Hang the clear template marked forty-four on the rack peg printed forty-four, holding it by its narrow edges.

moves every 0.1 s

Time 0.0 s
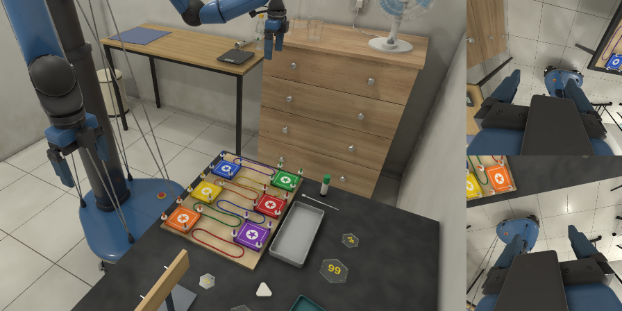C538 R420622390500600500453500411094e379588454 L541611552500600500453500411094e466576565

hold
B502500502
B506499508
B511498517
B517497525
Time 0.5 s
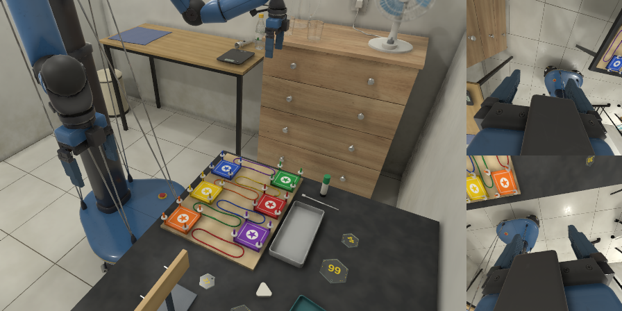C538 R425621390501600500456500410094e383588453 L542611556500600500456500410094e467576566

B522496531
B526496537
B529496542
B531495544
L500500501 B532495546
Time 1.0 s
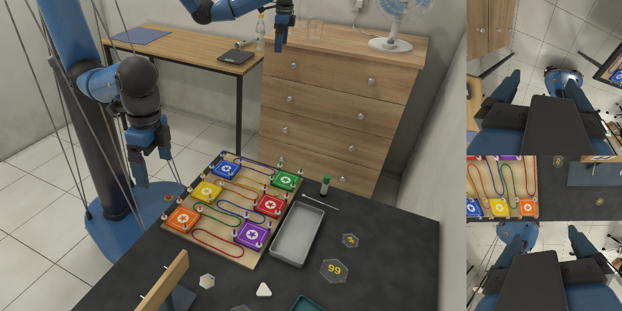C538 R463622391500600500471500404094e408588447 L551611574500600500471500404094e474576571

B532495547
B531495545
B529496542
B526496538
B522496533
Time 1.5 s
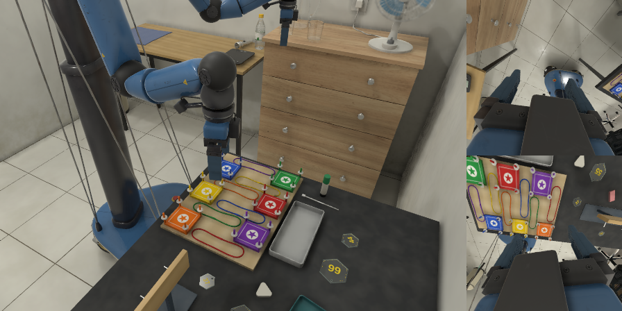C538 R496622398500600500486500401094e436588445 L556611592500600500486500401094e481576578

B517497526
B512498518
B507499510
hold
hold
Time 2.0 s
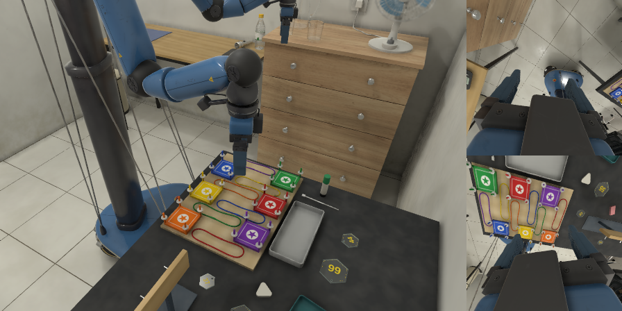C538 R509622402500600500492500400094e446588446 L557611599500600500492500400094e483576581

hold
hold
hold
hold
R511498499500503499500
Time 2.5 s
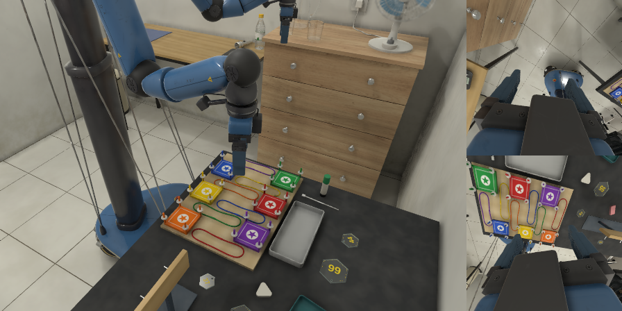C538 R508622402500600500492500400094e446588446 L557611599500600500492500400094e482576581

R524495497500507497500
R537493495501513495500
R548492494501519494500
R552492495503526492500
R551492496504530491500
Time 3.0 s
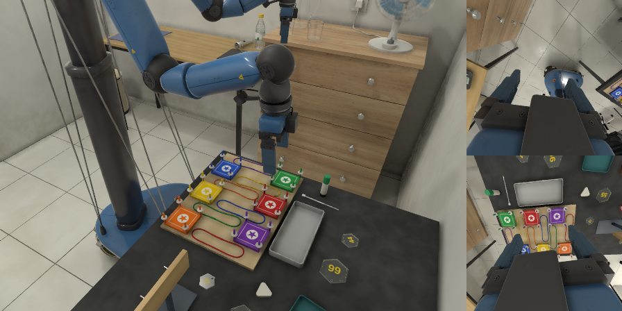C538 R533618399512599501457506410094e459583439 L557611599500600500492500400094e482576581

R546492496505532491500
R541493497507533490500
R537493498509533490500
R534494497510533491500
R532494497510532492500
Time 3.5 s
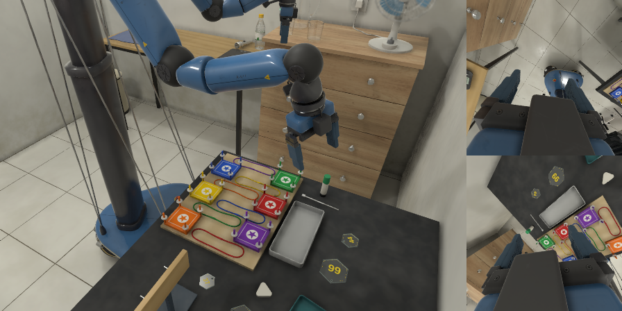C538 R554615398529596503415527455094e469576435 L556611599500600500492500400094e482576581

R531495498512532492500
R529495498513532492500
R527494497514531493472
R524495497515531493500
R523495496515531493500
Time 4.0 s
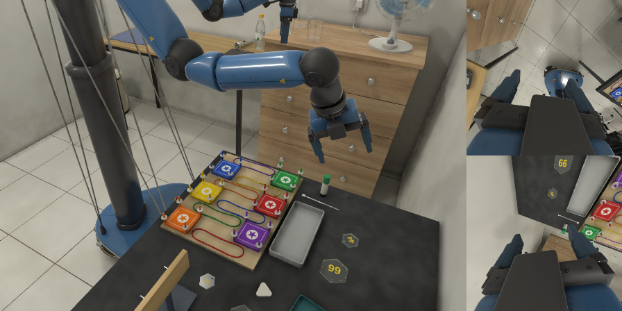C538 R570612397544590506411542520093e475571432 L557611599500600500492500400094e482576581

R522495495516530494500
R521495495517529494500
R519496495518529495500
R519496496519529495500
R517496496519528495500
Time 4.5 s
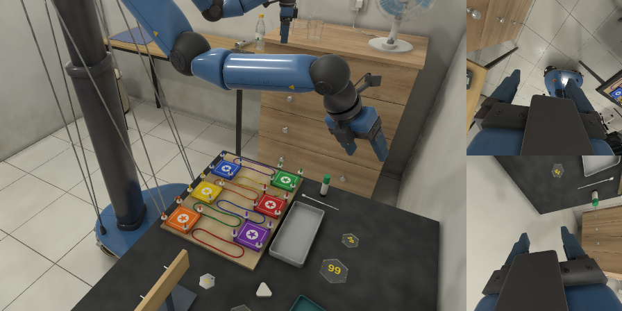C538 R582610394556582507443532576066e479566429 L557611599500600500492500400094e482576581

R516497495519528495500
R515498495520528496500
R514498495520526496500
R511499496516519498500
R508501498511512500500
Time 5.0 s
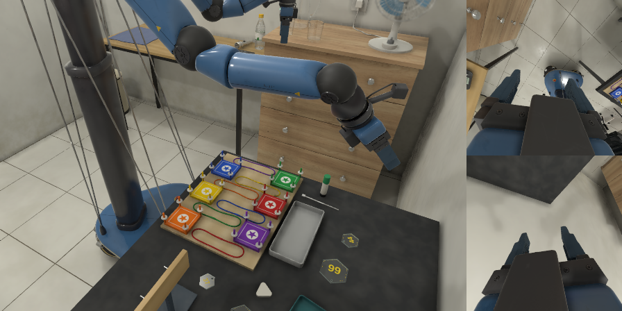C538 R589609392564577507483505598066e482562427 L557611599500600500492500400094e482576581

R505500500505506500500
hold
R499499500500500500500
hold
hold
hold
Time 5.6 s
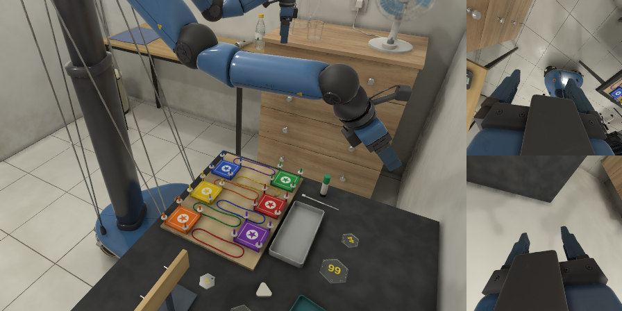C538 R590609391564576508488500599066e483561427 L557611599500600500492500400094e482576581

R500501500 L500501500
R500504500e501503500 L500504500e500504500
R500507500e501508500 L500508500e500509500
R500512500e500513500 L500512500e500513500
R500515500e500516500 L500515500e500516500
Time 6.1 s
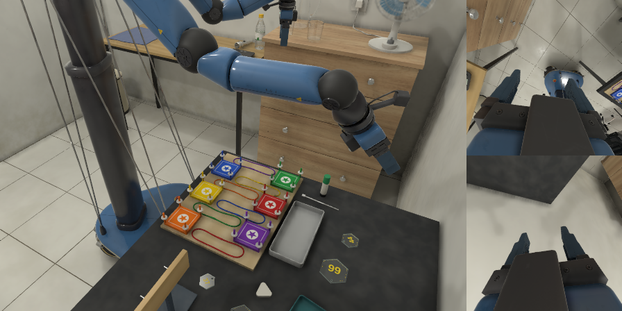C538 R590613391564576508488500599066e483564427 L557615599500600500492500400094e482580581

R500519500e500518500 L500519500e500519500
R500523500e500520500 L500523500e499521500
R500525500e500520500 L499525500e499522500
R500523500e500520500 L499522500e499521500
R500519500e500520500 L500520500e500520500
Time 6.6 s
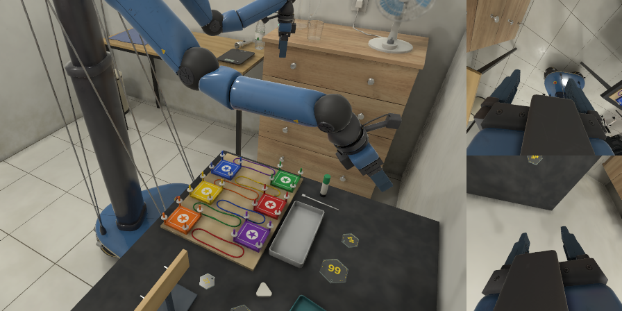C538 R590626391564576508488500599066e483575427 L557627599500600500492500400094e482591581

R500518500e500520500 L500519500e500520500
R499519500e500520500 L500519500e500520500
R499520500e500520500 L500520500e500520500
R500519500e500520500 L500519500e500520500
R500520500e500520500 L499519500e500520500
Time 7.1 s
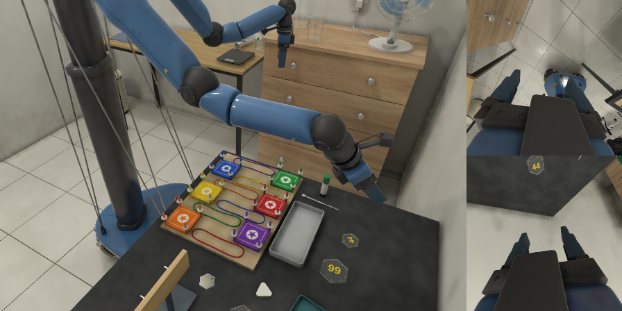C538 R590637391564576508488500599066e483586427 L557639599500600500492500400094e482602581

R500519500e500520500 L499519500e500520500
R500518500e500520500 L500519500e500520500
R500519500e500520500 L500520500e500520500
R500519500e500520500 L500519500e500520500
R500520500e500520500 L500520500e500520500
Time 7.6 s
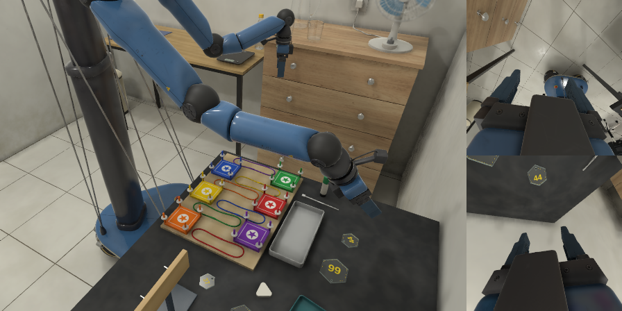C538 R590648391564576508488500599066e483598427 L557650599500600500492500400094e482614581

R499519500e500520500 L500519500e500520500
R499520500e500520500 L499520500e500520500
R500519500e500520500 L499519500e500520500
R500519500e500520500 L500519500e500520500
R500519500e500520500 L500519500e500520500
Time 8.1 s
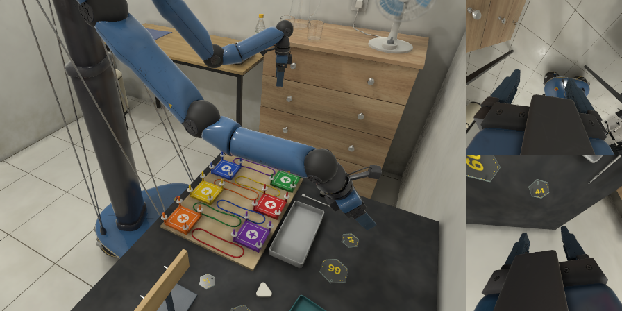C538 R590659391564576508488500599066e483609427 L557661599500600500492500400094e482625581

R500521500e500520500 L500521500e500520500
R500519500e500520500 L500519500e500520500
R500518500e500520500 L500518500e500520500
R499520500e500521500 L500520500e500520500
R499521500e500520500 L499521500e500520500
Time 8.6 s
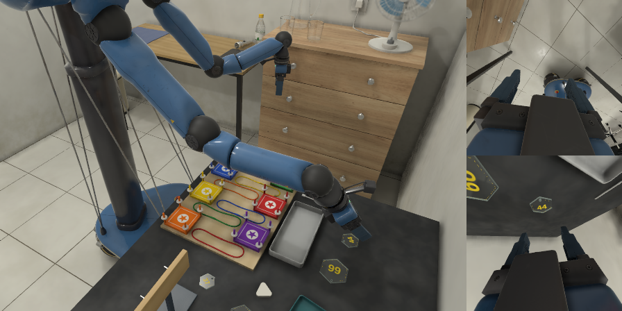C538 R590669391564576508488500599066e483620427 L557671599500600500492500400094e482636581

R500519500e500520500 L499520500e500520500
R500517500e500520500 L500517500e501520500
R500514500e500521500 L500514500e502519501
R500511500e500517500 L500511500e501515500
R499507501e500509500 L500507500e500509500
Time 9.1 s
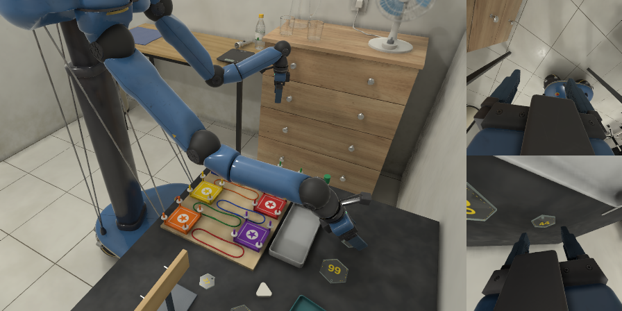C538 R590679391564576508488500599066e483631427 L557681599500600500492500400094e482647581

Re500503500
hold
hold
R500501500
hold
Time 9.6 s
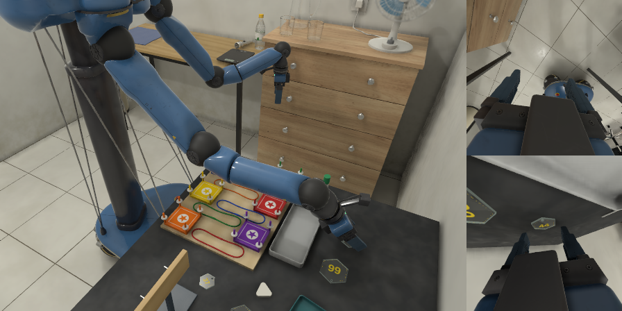C538 R590680392564576508488500599066e483632427 L557682599500600500492500400094e483647581

R500500500500500500490
R499503501
R498506501
R499507501
R500505501
